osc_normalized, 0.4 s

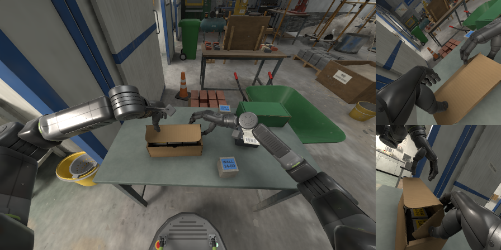R 493 -44 154, 7 59 -80, 46 69 55, 59, tips 15 10 124, 21 85 125, 4 83 125, -12 79 122, -28 81 109. L 459 111 225, 8 -2 -100, -98 18 -8, 57, tips 15 -11 125, 21 -83 126, 4 -83 125, -13 -83 122, -27 -85 109. Base. Head 0 45. Camera 95 -1 600, 68 0 -73, 0 -100 0

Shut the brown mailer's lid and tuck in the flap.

[-0.002, 0.000, 0.001, 0.000, 0.000, 0.000, -0.12, -0.002, -0.011, 0.001, 0.000, 0.009, 0.000, 0.000, -0.007, 0.000, 0.000, -0.008, 0.000, -0.001, -0.007, -0.001, 0.012, -0.140, -0.231, -0.010, -0.110, 0.033, -0.19, 0.000, 0.000, 0.000, 0.000, 0.000, 0.000, 0.000, 0.000, 0.000, 0.000, 0.000, 0.000, 0.000, 0.000, 0.000, 0.000, 0.000, 0.000, 0.000, 0.000]
